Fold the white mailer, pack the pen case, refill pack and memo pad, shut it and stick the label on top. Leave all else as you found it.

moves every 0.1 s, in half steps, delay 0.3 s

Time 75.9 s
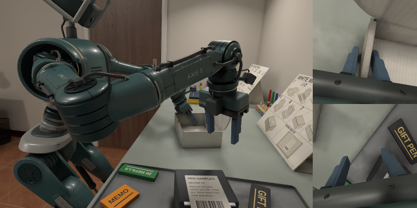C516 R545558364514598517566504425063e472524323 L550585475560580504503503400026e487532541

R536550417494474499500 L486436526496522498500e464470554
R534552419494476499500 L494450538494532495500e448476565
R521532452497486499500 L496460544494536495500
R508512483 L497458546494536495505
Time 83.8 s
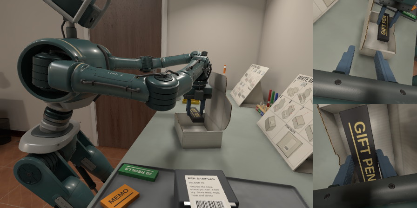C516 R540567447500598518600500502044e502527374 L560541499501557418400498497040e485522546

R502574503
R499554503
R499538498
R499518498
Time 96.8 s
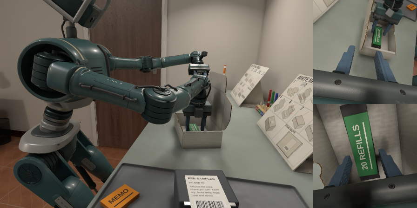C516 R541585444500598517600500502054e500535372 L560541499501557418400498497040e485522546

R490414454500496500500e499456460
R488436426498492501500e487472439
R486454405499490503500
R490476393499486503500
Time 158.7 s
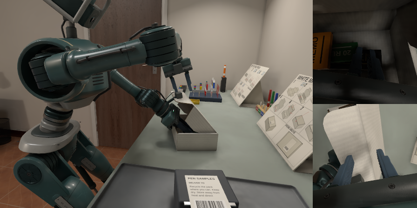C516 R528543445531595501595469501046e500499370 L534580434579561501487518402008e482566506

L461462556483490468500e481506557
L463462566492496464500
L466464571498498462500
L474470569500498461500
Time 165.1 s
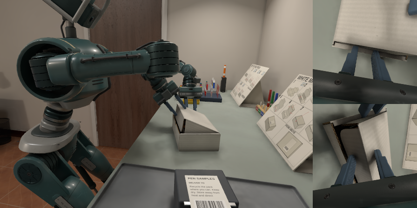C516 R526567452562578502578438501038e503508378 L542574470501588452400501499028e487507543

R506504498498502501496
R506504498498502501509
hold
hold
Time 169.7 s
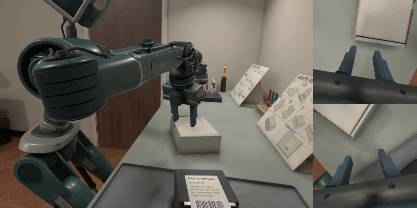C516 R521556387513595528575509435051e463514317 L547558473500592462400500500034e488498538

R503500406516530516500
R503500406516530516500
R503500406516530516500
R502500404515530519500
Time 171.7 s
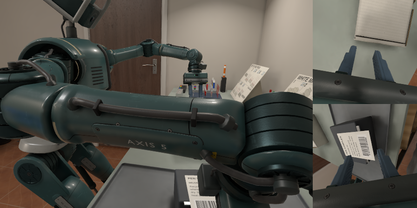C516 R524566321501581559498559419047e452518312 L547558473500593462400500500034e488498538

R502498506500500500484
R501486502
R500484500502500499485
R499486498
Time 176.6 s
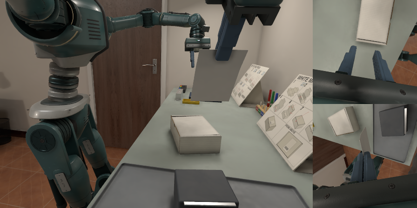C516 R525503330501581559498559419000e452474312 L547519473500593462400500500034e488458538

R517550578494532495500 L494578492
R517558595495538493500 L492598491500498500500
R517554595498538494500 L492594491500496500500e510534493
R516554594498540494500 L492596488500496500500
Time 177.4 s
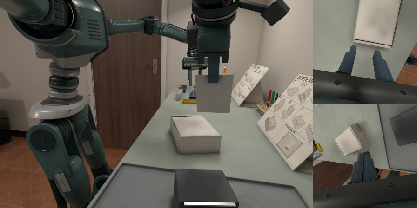C516 R529518355525582551472556422000e442477309 L545545470501593462400500497034e491471536

R513544590505538489500e534508508 L501518497
R514540587505538489500e549510515
R515534589507538488500e560518520
R515530586508538487500
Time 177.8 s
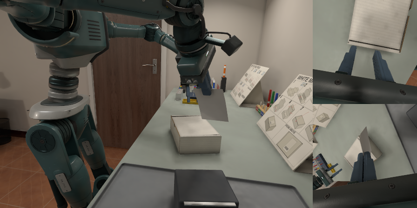C516 R532529375544579542455560434000e447479311 L544560468502593462400500495034e493477534

R518524582508538487500
R515518582510536486500
R510514583511536485500
R500506582512536482500
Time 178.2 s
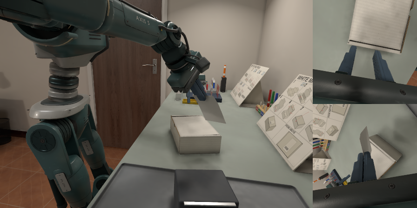C516 R535536394560574531444567450000e461485317 L544560468502593462400500495034e493477534

R492502583514534481500e559582576
R489510580514532481500e538606588
R488528578515532483500e516628601
R493550575515532483500e487636606
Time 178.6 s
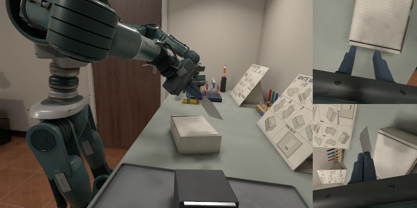C516 R536539412574564519442576471000e476500331 L544560468502593462400500495034e493477534

R493562571513528484500e465626604
R493544543507516488500e469578568
R496516515
hold
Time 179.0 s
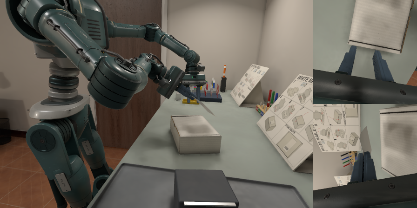C516 R534547428584553507447585494000e475527353 L544560468502593462400500495034e493477534

hold
R500500500500500500500
hold
R502510499
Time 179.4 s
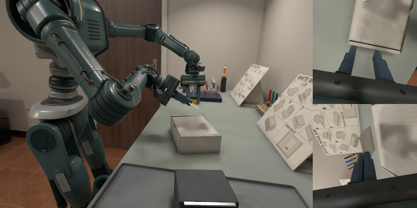C516 R533550432587550504450587498000e473531356 L544560468502593462400500495034e493477534

R506530498500498500500e477518499
R503542498e462530502
R496540498e459532504
R489536498e457530505 L501506480
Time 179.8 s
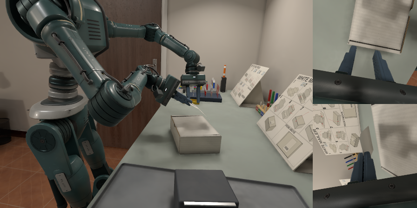C516 R533551432587550504450587498000e473531356 L544560468502593462400500495034e493477534

R483534500e456530506 L502514446
R483532500e456528506 L502520418
R484534499e457526508 L504524410500498500500
R488534501e458524509 L505522412
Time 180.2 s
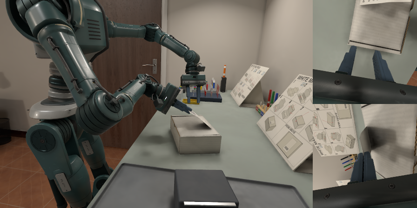C516 R532560431587550504450587497000e462539357 L544561465502593462400500495034e495478530

R491536501500498500500e458524509 L503522413
R494528499e467516508 L503524416
L503530423
R498502501 L503530444
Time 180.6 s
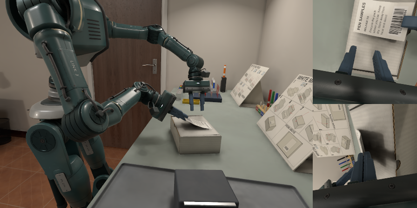C516 R530568431587550504450587497000e453544359 L545565447502593462400500495034e499482514

L502526474
L501520494
L498522501
R500498500500500500510 L500516500
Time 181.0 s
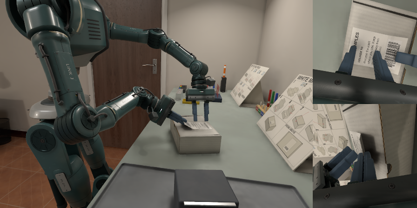C516 R529571431587550505450587497000e451545360 L546571432502593462400500495034e500488503

R501496502500500500508e493506505 L498516501
R503494501500500500511e486510507
R501494502e484510509
R491494501e478510507
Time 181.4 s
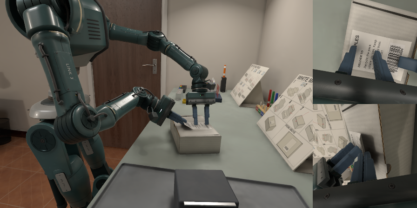C516 R529570431587550505450587497005e451545360 L546573432502592462400500495034e499490502

R477496499e463512506 L498516501
R465496495501500502500e450514505
R463492492501500504500e449512503
R470480477499502513512e465506495
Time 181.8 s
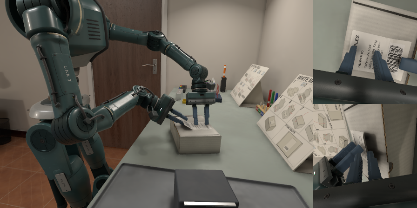C516 R528569431587550505450587497011e445547362 L546573432503592462400501494034e499489502

R478466457499502527500
R486460437499500537516 L494508502
R497462422498500540500 L486494500
R504464410497500541509e539470451 L470486499
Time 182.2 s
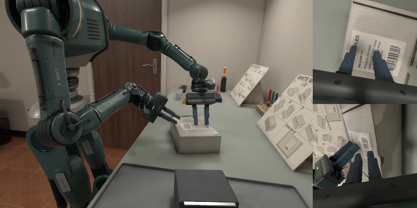C516 R521567429584553504447584497016e438549361 L546573432503592462400501494034e499490502

R506464406497500541500e544464451 L453486498
R506466409497500538509e540464456 L444496500
R506466409497502538500e539464461 L446502498
R503474430499502530500 L460512498
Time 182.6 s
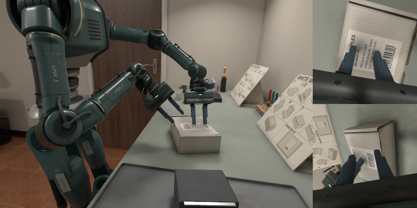C516 R519558410563577504423563496041e445543350 L542572432503593462400500494034e500485506

R502486467500500517500 L477522499
L492522498
L498514501
hold
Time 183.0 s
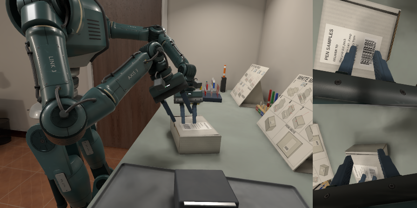C516 R520552394543590503410543496049e451537344 L532573432503593462400500494034e500483508

hold
hold
L491480518503500501503e500468514
Re501500502 L482450541504498499505e498434536
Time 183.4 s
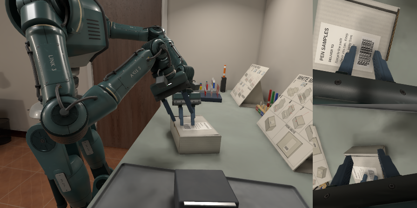C516 R520551394542591502409542495049e452537345 L532574431503592462400501494034e500483508

L477438569505498494500e489428566
L467452590507498493504e477448591
L464458600507496493500e468466602
L464460600509496492504e460470600
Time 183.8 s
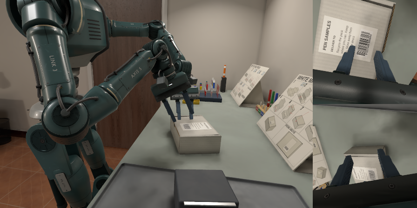C516 R520552394542591502409542495049e452537345 L529566440506593465400504493039e499473515

L465460601509498492500e451484602
L464460603509498492503e441488601
L465462604508496490500e432486595
L468464595508496490500e427498589
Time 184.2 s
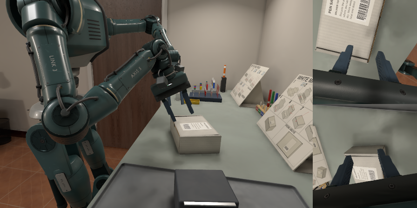C516 R520551394542591502409542495049e452537345 L521557461513595470401510491047e491466537

L479478558e451508556
L493492522e482506517
Le498502501
hold
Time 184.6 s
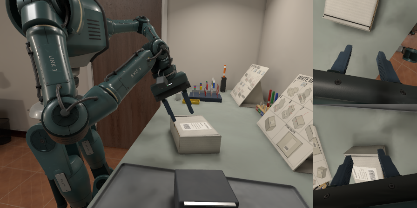C516 R520551394542591502409542495049e452537345 L514550478519595474402517489050e479465552

hold
hold
hold
hold
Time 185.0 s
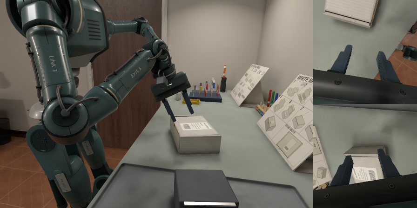C516 R520551394542591502409542495049e452537345 L514550479519595475402517489050e476466555

hold
hold
hold
hold
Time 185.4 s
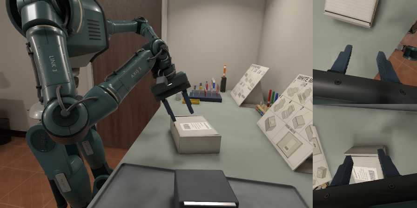C516 R520551394542591502409542495049e452537345 L514550479519595475402517490050e477466555

hold
hold
hold
hold
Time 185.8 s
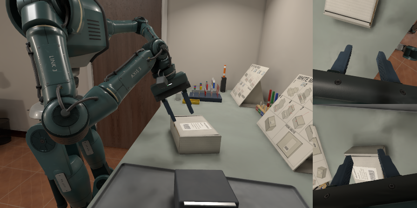C516 R520551394542591502409542495049e452537345 L514550479519595475402517490050e477466555

done
